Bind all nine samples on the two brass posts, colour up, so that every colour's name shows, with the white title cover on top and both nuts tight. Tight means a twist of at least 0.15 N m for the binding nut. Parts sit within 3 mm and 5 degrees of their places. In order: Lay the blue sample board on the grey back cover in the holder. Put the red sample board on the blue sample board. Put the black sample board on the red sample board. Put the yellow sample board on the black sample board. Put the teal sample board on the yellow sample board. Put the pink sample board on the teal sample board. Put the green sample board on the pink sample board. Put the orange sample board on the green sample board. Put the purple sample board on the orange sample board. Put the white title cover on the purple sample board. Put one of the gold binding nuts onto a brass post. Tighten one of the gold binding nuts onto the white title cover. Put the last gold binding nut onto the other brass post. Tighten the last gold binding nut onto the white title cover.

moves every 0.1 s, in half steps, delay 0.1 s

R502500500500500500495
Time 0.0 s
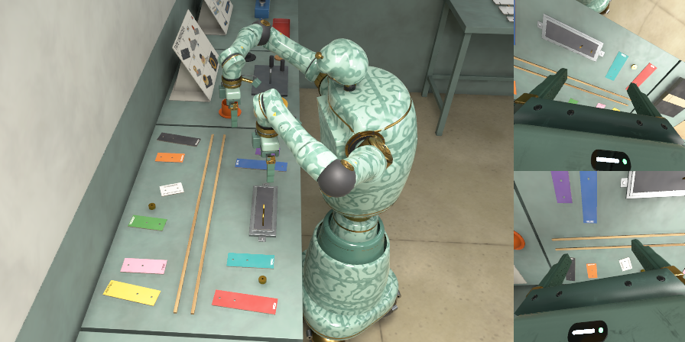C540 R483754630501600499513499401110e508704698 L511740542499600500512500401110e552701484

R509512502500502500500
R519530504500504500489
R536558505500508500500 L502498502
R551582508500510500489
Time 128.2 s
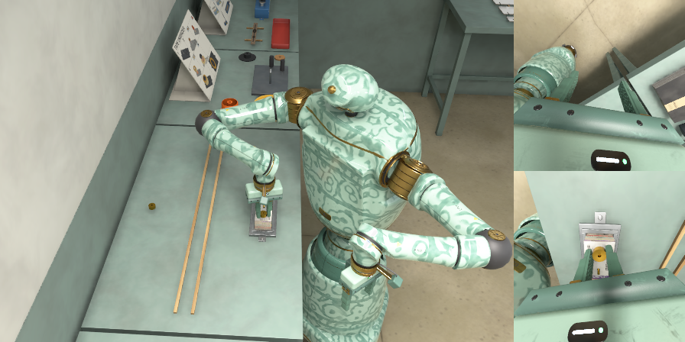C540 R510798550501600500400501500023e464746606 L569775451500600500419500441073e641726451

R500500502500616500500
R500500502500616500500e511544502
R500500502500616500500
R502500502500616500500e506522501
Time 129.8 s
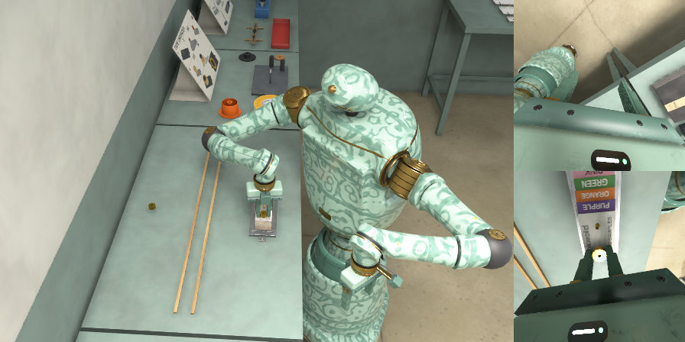C540 R510798551500600500600500508023e468762607 L569775451500600500419500441073e641726451

hold
R500498500500452500510
R502498498500406500500
R502498498500384500500
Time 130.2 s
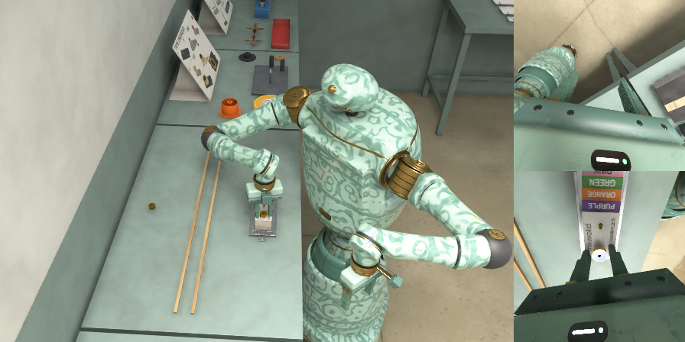C540 R510798551500600500592500540033e467758607 L569775451500600500419500441073e641726451

R500498500500382500500
R500498502500382500500
R500500502500382500500
R500500500500382500500
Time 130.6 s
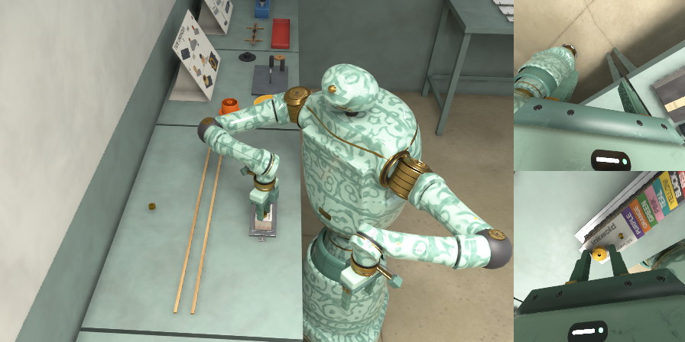C540 R510798551501600500540500592033e465752607 L569775451500600500419500441073e641726451

R500498500500384500500
R500498502500384500500
R500498502500382500500
R502498502500384500500
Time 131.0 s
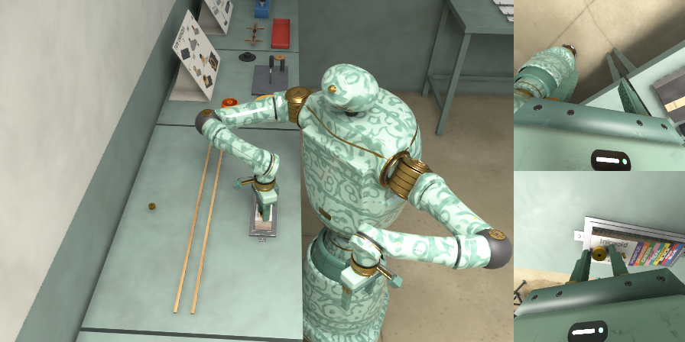C540 R510798551501600500457501590033e464744606 L569775451500600500419500441073e641726451

R502498500500384500500
R500500500500384500500
R500500502500382500500
R500498502500382500500
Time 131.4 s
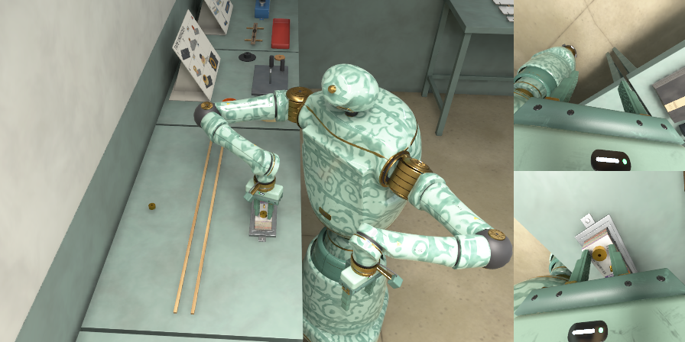C540 R510798551501600500401501516033e463734605 L569775451500600500419500441073e641726451

R500498500500382500500
R500498500500384500500
R500498502500384500500
R502498502500382500500
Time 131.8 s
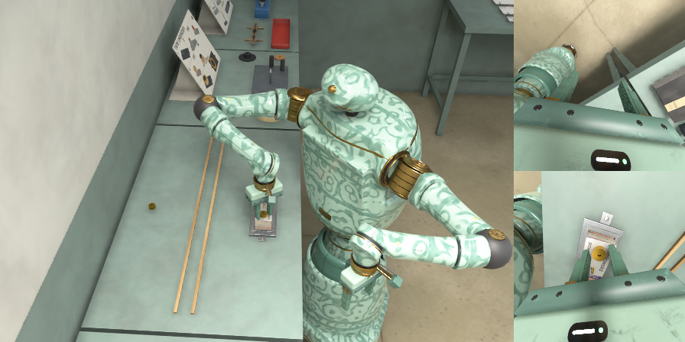C540 R510798551501600500417501445033e463729605 L569775451500600500419500441073e641726451

R502500500500382500500
R500500500500384500500
R500498502500392500500
R500498502500432500500
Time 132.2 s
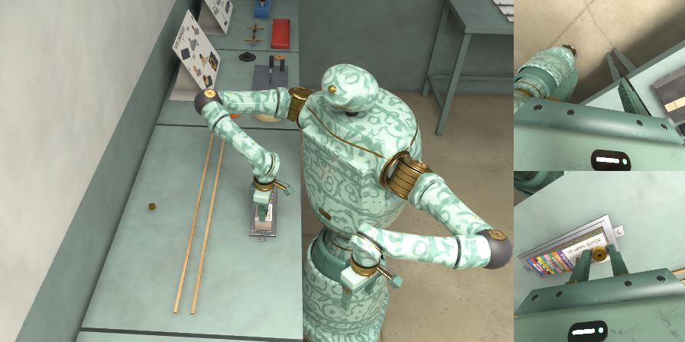C540 R510798551501600499496499400033e465721603 L569775451500600500419500441073e641726451

R500498500500484500467
R500500500500544500500
R500500500500590500500
R500500502500612500500
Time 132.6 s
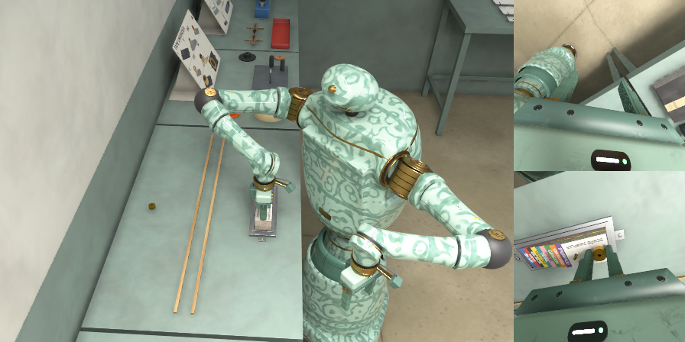C540 R510798551501600499485500401024e465721603 L569775451500600500419500441073e641726451

R500500502500616500500
R502500502500616500500
R502500502500618500500
R500500502500618500500
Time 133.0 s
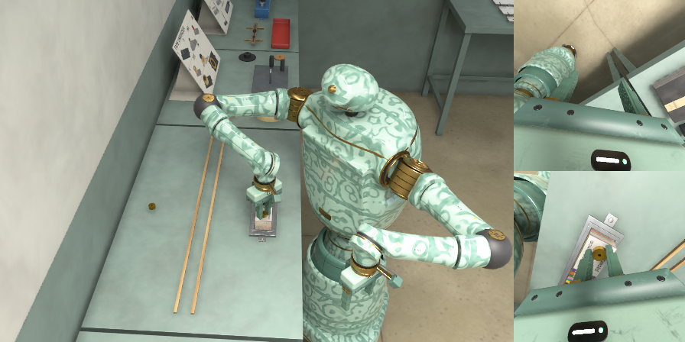C540 R510798551501600500416500446024e464727604 L569775451500600500419500441073e641726451

R500500500498618498500
R500500502498618500500
R502500502500616500500
R502500502500616498500
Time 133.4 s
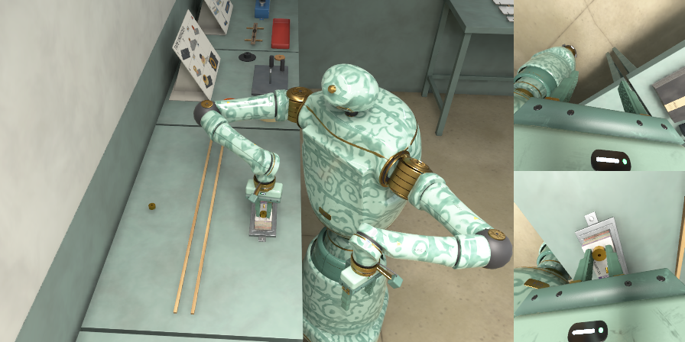C540 R510798551500600499408501538024e463736606 L569775451500600500419500441073e641726451

R502500502500618498500
R502500500500618498500
R502500500500616500500
R502500500498618500500
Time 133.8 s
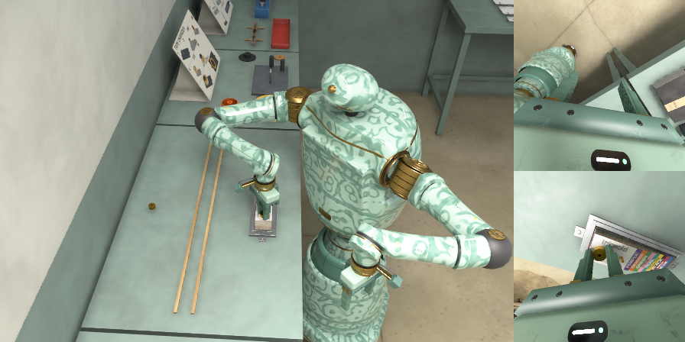C540 R510798551501600500459500591024e463742606 L569775451500600500419500441073e641726451

R502500500498618498500
R502500500498618498500
R502498500500616498500
R502498500500618500500
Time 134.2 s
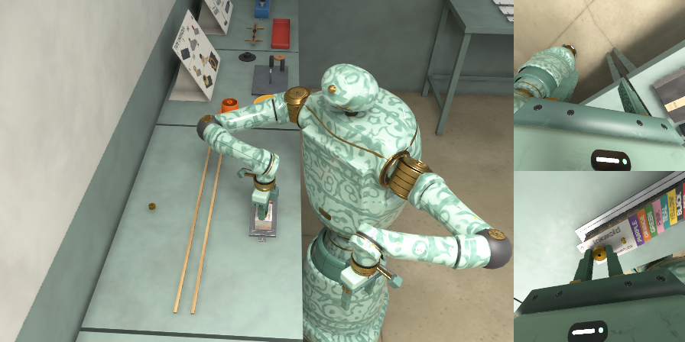C540 R510798551500600500542500591024e465750607 L569775451500600500419500441073e641726451

R502500500500616500500
R500500500498618500500
R500498500498610498500
R502498502500570498500
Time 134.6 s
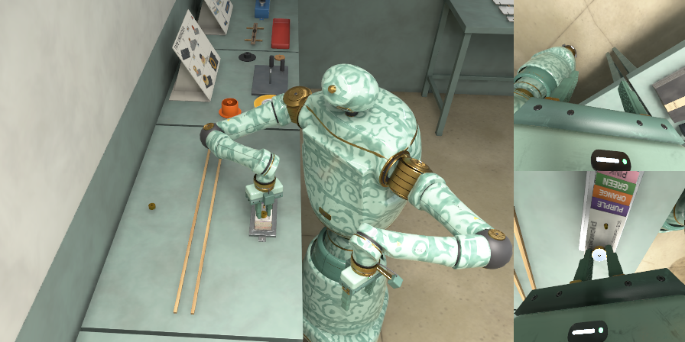C540 R510798551501600499598500520024e467760607 L569775451500600500419500441073e641726451

R502498502500526500500
hold
R500498500500500500500
R500498500500492500510
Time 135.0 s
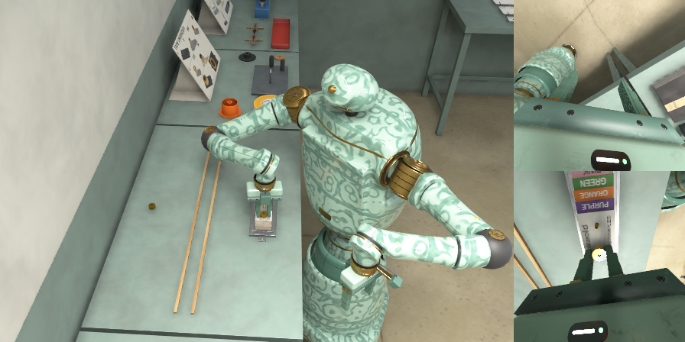C540 R510798551500600500600500508023e468761607 L569775451500600500419500441073e641726451

R500498500500452500500
R500500502500408500500
R500500502500388500500
R502498502500382500500
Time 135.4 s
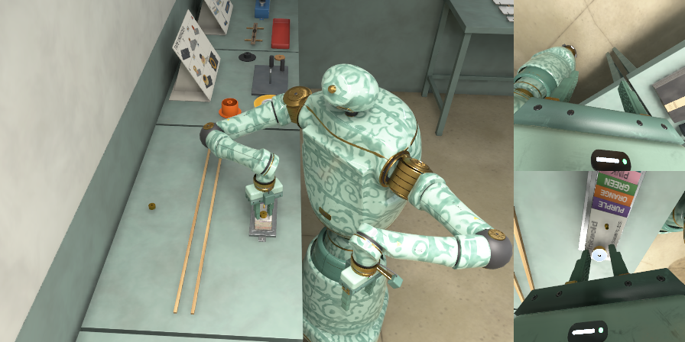C540 R510798551501600499581500558033e466756607 L569775451500600500419500441073e641726451

R502498500500382500500
R500498500500384502500
R500498500500384502500
R500498502500382500500
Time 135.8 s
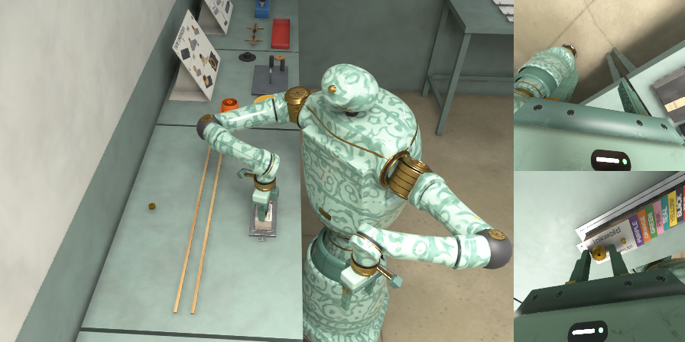C540 R510798551500600500509500600033e464747606 L569775451500600500419500441073e641726451

R500500502500382500500
R500500502500382500500
R500498500500384500500
R500498500500384500500
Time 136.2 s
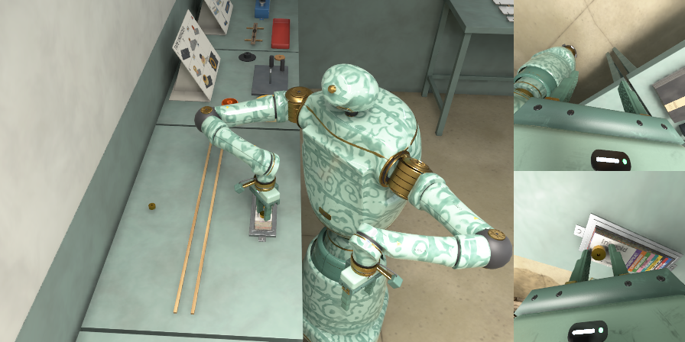C540 R510798551501600499430501572033e463739606 L569775451500600500419500441073e641726451

R500498500500384500500
R500498500500384500500
R500498500500384502500
R500498502500382502500
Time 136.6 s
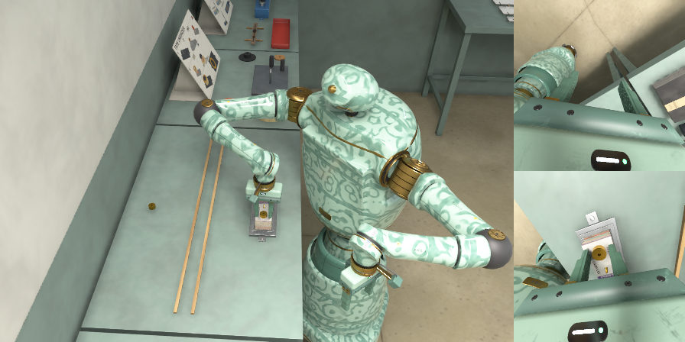C540 R510798551501600500400501495033e463731605 L569775451500600500419500441073e641726451

R502498502500382500500
R502498500500382500500
R500500500500384500500
R500500502502384500500
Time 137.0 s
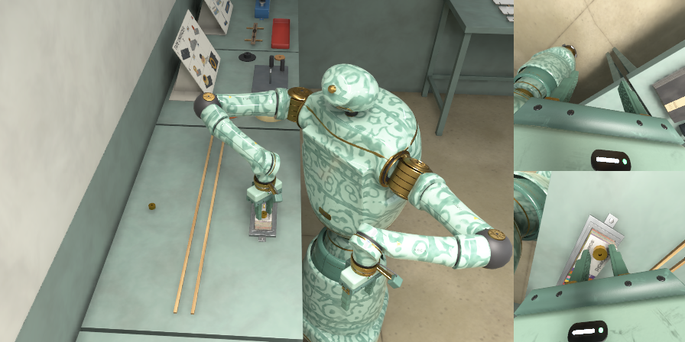C540 R510798551501600499439500421033e464725604 L569775451500600500419500441073e641726451

R500498502502382500500
R500498500500390500500
R500498500500432500500
R500500500500486500467
